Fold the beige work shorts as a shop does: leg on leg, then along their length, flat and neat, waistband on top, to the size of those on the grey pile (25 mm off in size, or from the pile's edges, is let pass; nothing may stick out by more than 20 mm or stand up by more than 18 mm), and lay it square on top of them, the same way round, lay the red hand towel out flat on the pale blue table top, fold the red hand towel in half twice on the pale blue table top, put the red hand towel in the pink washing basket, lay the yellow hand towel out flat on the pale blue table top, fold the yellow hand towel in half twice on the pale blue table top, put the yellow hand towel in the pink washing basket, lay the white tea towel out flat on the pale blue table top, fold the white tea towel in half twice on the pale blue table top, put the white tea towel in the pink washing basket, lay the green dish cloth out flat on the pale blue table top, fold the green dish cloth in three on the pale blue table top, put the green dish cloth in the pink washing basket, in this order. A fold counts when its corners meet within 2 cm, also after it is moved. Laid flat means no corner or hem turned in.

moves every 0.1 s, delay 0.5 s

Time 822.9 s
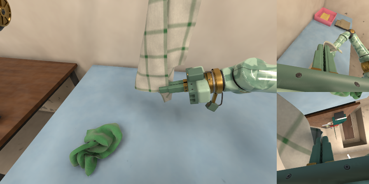C545 R517563318409536521478500403002e625530265 L514466329591542506509494401002e440505295 E500545

R514495505e505508492 L491502498486493497500
R514494504501500500500e503505494 L491501498486493497500
R513494503501500499500e503502494 L491501497486493497500
R513493503 L491501497487492497500
R513494503501500499500 L491502499486492497500
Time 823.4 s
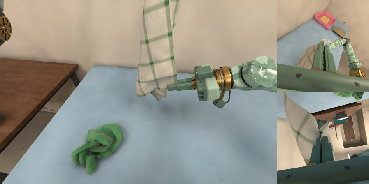C545 R524564322409536522477502403002e628537263 L509470329592538509521472406002e433511298 E500545

R513494503 L492503500486493497500
R512494503502501498500 L492503501486493496500
R512494503502502497500 L492502501487492496500
R512494503502503495500 L491502501488491496500
R513494503502503493500 L492503501488491496500
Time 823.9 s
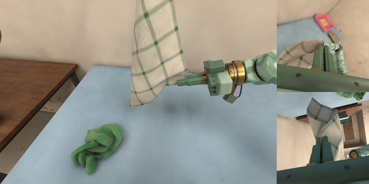C545 R532560323410537522477504403002e631538257 L504470327593535513531446422002e425514298 E500545

R512494503502503492500 L492504502487491495500
R512493503502503493500 L492503503487491495500
R511493503502503493500 L492504503488491495500
R512493503502503493500 L492504502488491495500
R511492503502504493500 L492505502488491495500
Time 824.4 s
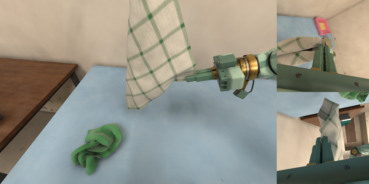C545 R539557325413541526475508404002e632536254 L500472328593532518537426443002e418517298 E500545

R511491503503504493500 L493505502488491495500
R511491503503503492500 L493505503487491495500
R512491503502503492500 L493506502487492495500
R512491503502503493500 L493507503488491495500
R512491503503503493500 L493507503488491496500
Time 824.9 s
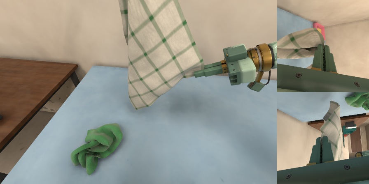C545 R545554327420551532471515405002e632534252 L496474330592529527536413468002e411521296 E500545

R513490504504504492500 L493507502491489497500
R513489505505505491500e499492497 L493507503494487497500
R514488506507505490500e500492497 L493509503496485498500
R514488507508505489500e500494498 L493511504497484499500
R515487508508505489500e499493499 L493511504498484499500
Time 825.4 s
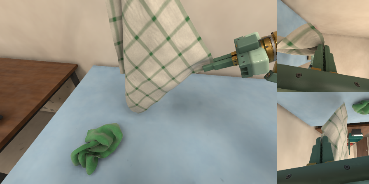C545 R551549329430560539468523408002e633531251 L492478332590527535531405495002e405523294 E500545

R515486508508505490500 L493512504498484499500
R515485508508505490500 L492513503498484499500
R514485507508505490500 L493513503498484499500
R513485507508505489500 L493514503497484499500
R512485508509505489500 L493515503497484500500
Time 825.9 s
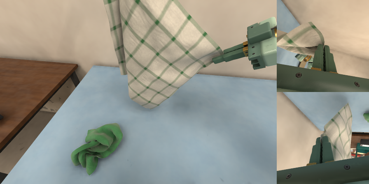C545 R559544332445566552466539414002e632528250 L489483334579528554526404511002e399523291 E500545

R511485508510504489500 L492516504498484500500
R510484507510504489500 L492516505498484501500
R510484506511504489500 L492517506498484501500
R509483506511504489500 L493518507497484501500
R509483507511504488500 L494519507498484501500
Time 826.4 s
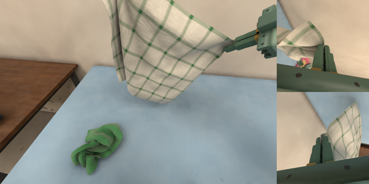C545 R566536336463566565468557424002e632525250 L485491336561529574519404522002e395520288 E500545

R508483506511504488500 L494520507498484501500
R507484506511503488500 L495521506498484501500
R506484505511502488500 L496522505497484501500
R505484505511501488500 L497523505498484500500
R505484504510501489500 L497524504498485500500
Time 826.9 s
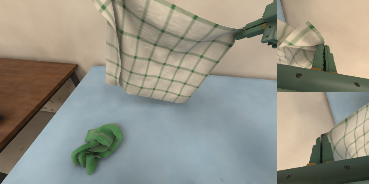C545 R571528340481558579476575439002e631522251 L481500339537532587513405530002e397516287 E500545

R504487503508501490500 L497521503498488500500
R502490502506501493500 L498515502499491500500
R500494501504500496500 L499507500499495500500
R500498500
R500499499500500500500
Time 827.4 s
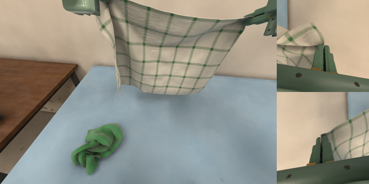C545 R575520343496544590492589456002e630521252 L479513343511536593504407535002e404512290 E500545

hold
hold
R500500499
hold
hold
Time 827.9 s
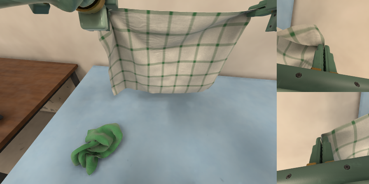C545 R576517344500537593500593463002e630521252 L478518344500538593500407538002e406511290 E500545

hold
hold
hold
hold
hold
